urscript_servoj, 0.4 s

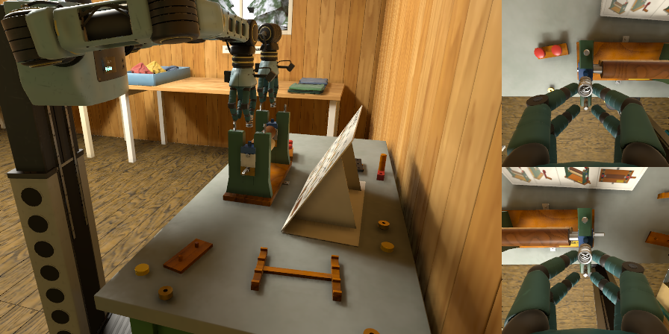R joints 100 8 -99 82 -80 84 -3, 461 33 262, 0 0 -100, -25 -97 0, 14, tips 18 -16 131, 19 15 130, -19 15 130, -19 -16 130. L joints 99 54 -101 82 -84 87 -77, 537 325 260, 0 0 -100, -26 -97 0, 14, tips 18 15 131, 19 -16 131, -19 -16 131, -19 17 131. Torso joints 760. Base. Camera 509 -952 481, -2 93 -36, 100 3 1
servoj([1.7372, 0.1438, -1.7303, 1.4342, -1.3911, 1.4581, -0.0461]) # right
rq_move(222) # right
set_thumb([0.018, -0.016, 0.131]) # right
set_index([0.019, 0.015, 0.130]) # right
set_middle([-0.019, 0.015, 0.130]) # right
set_ring([-0.019, -0.016, 0.130]) # right
servoj([1.7243, 0.9354, -1.7558, 1.4267, -1.4727, 1.5239, -1.3493]) # left
rq_move(222) # left
set_thumb([0.018, 0.015, 0.131]) # left
set_index([0.019, -0.016, 0.131]) # left
set_middle([-0.019, -0.016, 0.131]) # left
set_ring([-0.019, 0.017, 0.131]) # left
set_torso([0.760])
set_base([0.000, 0.000, 0.0000])

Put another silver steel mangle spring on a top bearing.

servoj([1.7263, 0.1440, -1.7389, 1.4350, -1.4003, 1.4464, -0.0457]) # right
rq_move(255) # right
set_thumb([0.018, -0.007, 0.127]) # right
set_index([0.019, 0.000, 0.125]) # right
set_middle([-0.019, 0.016, 0.131]) # right
set_ring([-0.019, -0.018, 0.131]) # right
servoj([1.7127, 0.9300, -1.7588, 1.4213, -1.4767, 1.5108, -1.3493]) # left
rq_move(255) # left
set_thumb([0.018, 0.007, 0.128]) # left
set_index([0.019, -0.001, 0.125]) # left
set_base([0.000, 0.000, 0.0004])
